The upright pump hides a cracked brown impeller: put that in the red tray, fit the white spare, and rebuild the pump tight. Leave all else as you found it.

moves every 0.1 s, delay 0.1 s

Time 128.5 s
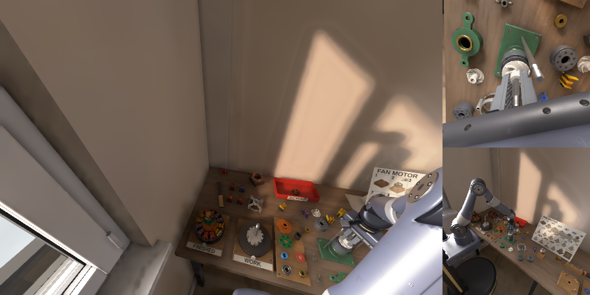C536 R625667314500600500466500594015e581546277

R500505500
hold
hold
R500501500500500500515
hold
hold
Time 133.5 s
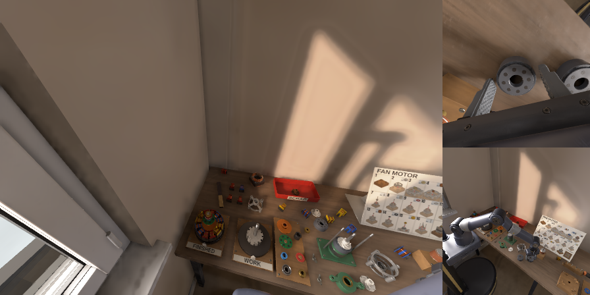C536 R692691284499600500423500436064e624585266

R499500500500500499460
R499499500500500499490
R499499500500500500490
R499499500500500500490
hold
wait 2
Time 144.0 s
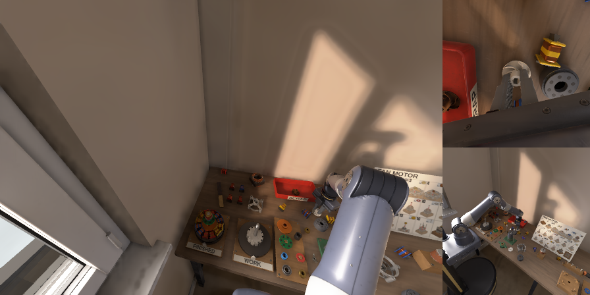C536 R627685359500600500528500404015e588571305

R500448488
R498446478
R497445466
R498447458
R498454453
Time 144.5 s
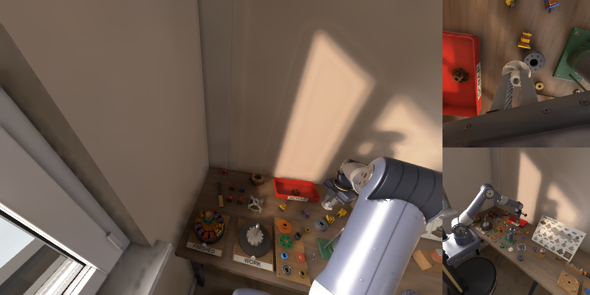C536 R627657348500600500528500404015e580552289

R497463451
R497478452
R497490452
R498497457
R498499464
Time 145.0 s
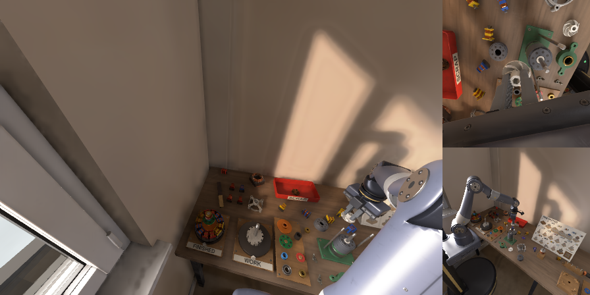C536 R625643323500600500528500404015e572540271

R498500476
R499501487
R500505495
R500508498
R500506500
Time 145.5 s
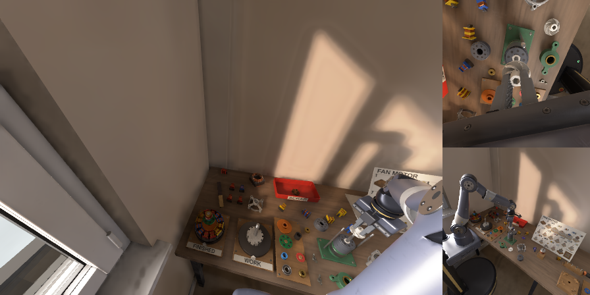C536 R625644314500600500528500404015e571539268

hold
hold
hold
R500502499
R500505499
R500507499
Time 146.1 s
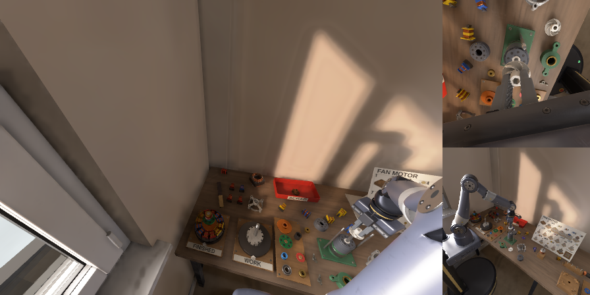C536 R625646314500600500528500404015e572540269

R500506500
R500503500
hold
hold
R500504500
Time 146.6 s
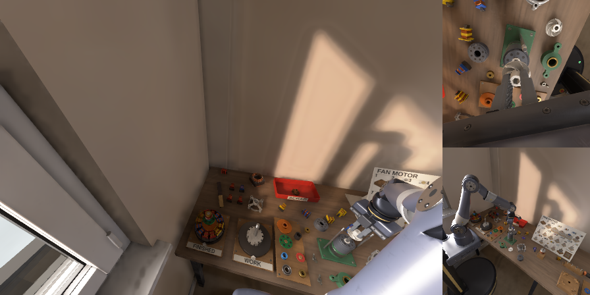C536 R625648314500600500528500404015e573540269

R500508500
R499509499
R499508499
R500505500
hold
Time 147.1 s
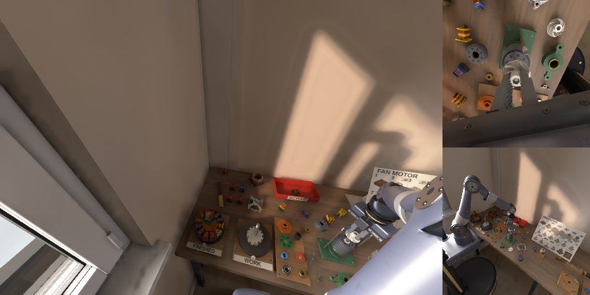C536 R625652314499600500528500404015e575541271

hold
hold
R500506499
R500514499
R500519499
R500520500
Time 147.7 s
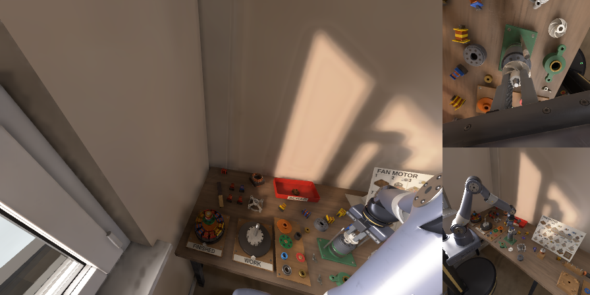C536 R625658314499600500528500404015e577543273

R500516500
R500509500
R500504499
hold
hold
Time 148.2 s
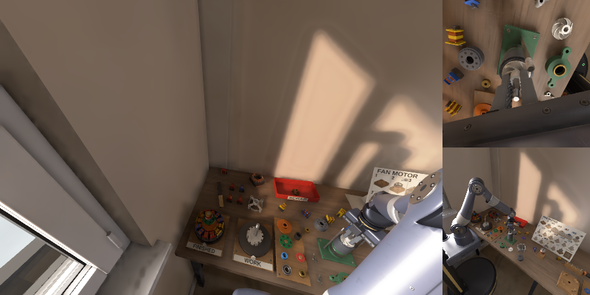C536 R625662314499600500528500404015e579544275

R499501499500500500515
hold
R500500500
R500499500
hold
hold
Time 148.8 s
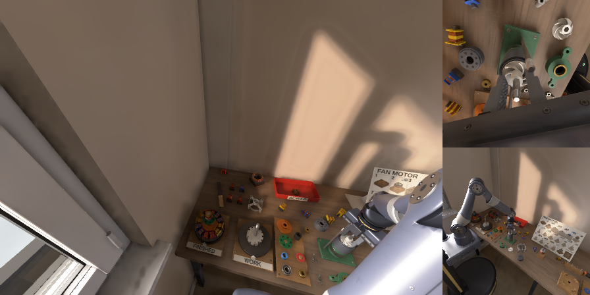C536 R625663314499600500528500404030e579544275

hold
R500491499
R500480499
R500465499
R500455499500500500540
R503458497500502500500
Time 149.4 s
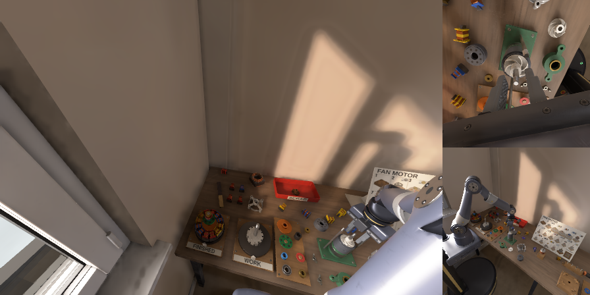C536 R625649314500600500528500404033e573540269

R507469493500506500500
R514484487500511500500
R521495482500516500500
R530499475500523500500
R536500470500527500500
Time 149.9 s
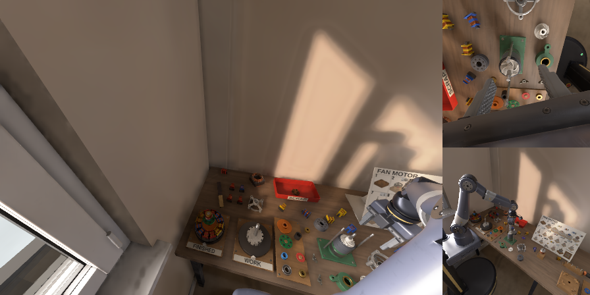C536 R634640306500600500503500400070e574539265

R540503466499530500500
R542509465499532500500
R542523464500533500500
R541538465500532500500
R539549467500529499500
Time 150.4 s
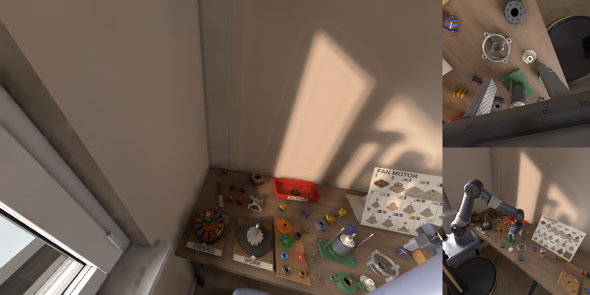C536 R657650287499600500447500415070e590546262

R536555471500526499500
R528555477500521499500
R520553483499516499500
R512540490499510499500
R506527495500505500500
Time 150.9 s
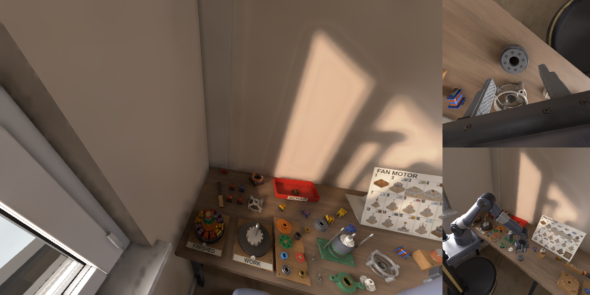C536 R670676276499600500421499439070e607559261

R501512498
hold
R499499500
hold
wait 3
R498499501
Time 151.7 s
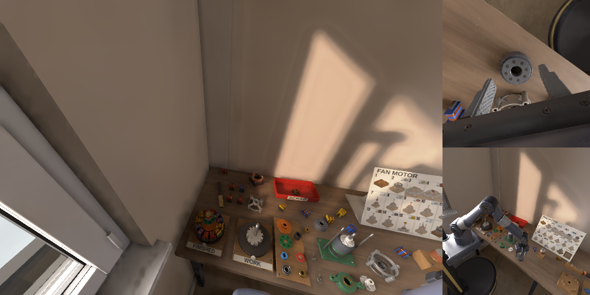C536 R671681275499600500420499441070e611564261

hold
R499499500
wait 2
R500507500
R500514500
R500519500
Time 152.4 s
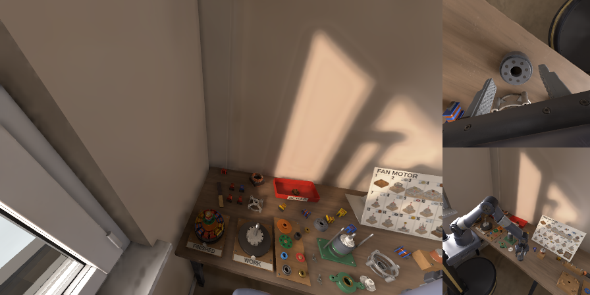C536 R671684276499600500420499441070e612565261

R500520500
R499515499
R499508499500500499460
R499503500500500499460
R499501500500500500460
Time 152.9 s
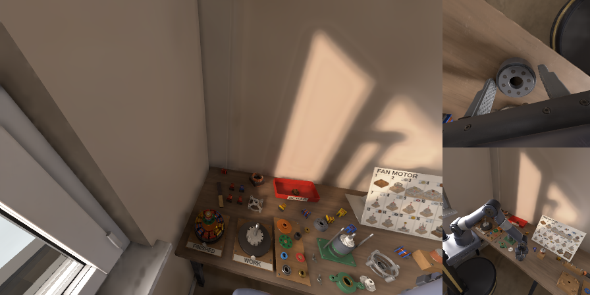C536 R671691276500600500420500441064e615569262

R499499500500500500460
R500499500500500500490
R500499500500500500490
R499500500500500500490
hold
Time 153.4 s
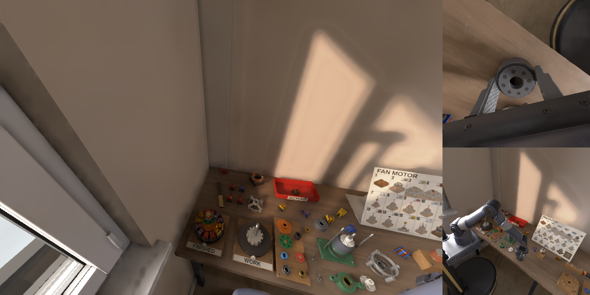C536 R671691276500600500420500441057e615569262

hold
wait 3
R499491500
R499481500
R499466500
R497454501
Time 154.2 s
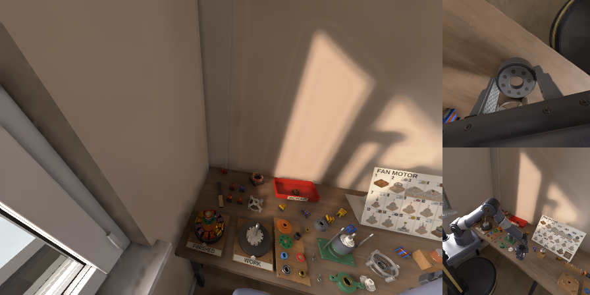C536 R670683276500600500420500441057e612565261

R492446505
R487445510500499500500
R480445516
R473446522500499501500
R466447528500498501500
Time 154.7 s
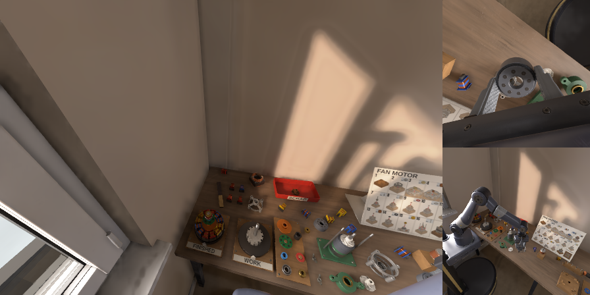C536 R662654283500600500420500440057e594549261

R462453531
R459467533500498500500
R459481534
R459492534501498501500
R461498533501498501500
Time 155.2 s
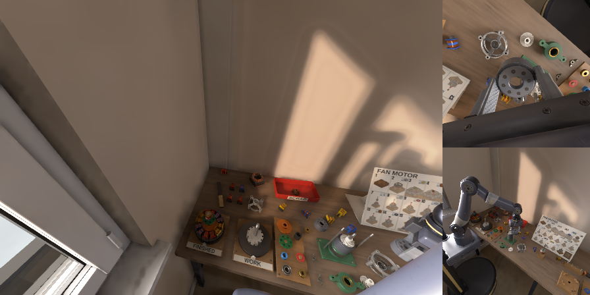C536 R641638300500600500423500437057e576540263

R464500530500498500500
R469500525500498500500
R475500520
R482503514
R490514509
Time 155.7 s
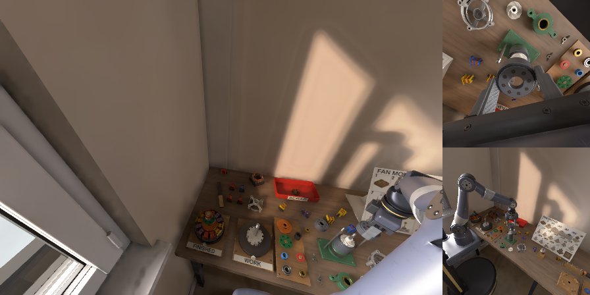C536 R626639313500600500424500435057e569538266

R496526504
R499537501
R500541500
R500533499500499500500
R500520499
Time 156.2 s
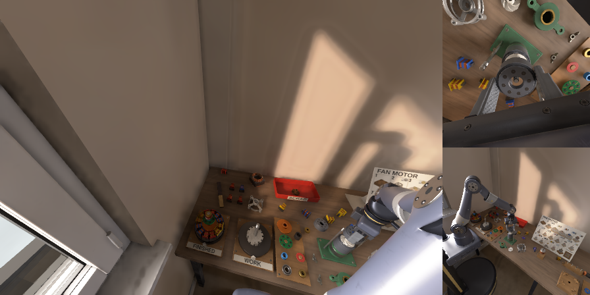C536 R625656314500600500425499434057e576542272

R500508499
hold
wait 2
R500500500
R500502500
R500505500
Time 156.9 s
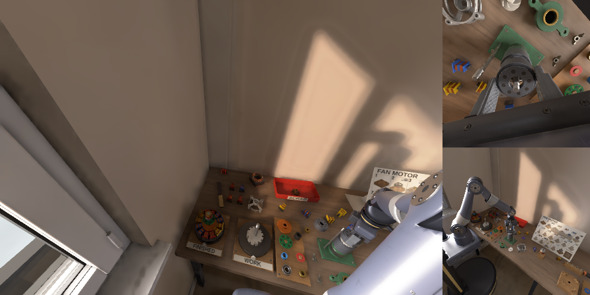C536 R625659314500600500425500434057e577543273

R500507499
R500509499
R500508499
R500507500
R499505500
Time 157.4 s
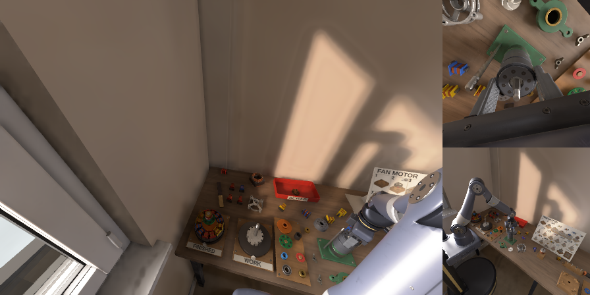C536 R625663314500600500425500434057e580545275

hold
R499501499
hold
hold
R500501499500500500513
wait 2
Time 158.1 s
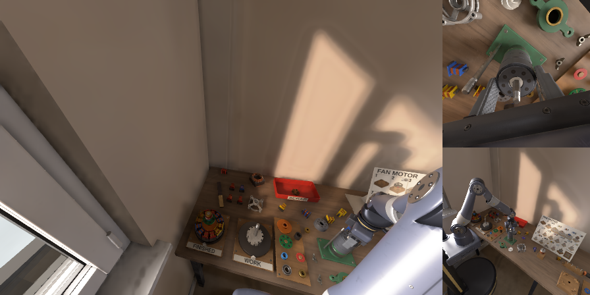C536 R625664314500600500425500434067e580545275

hold
hold
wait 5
R500491499
R500479499
R500464499
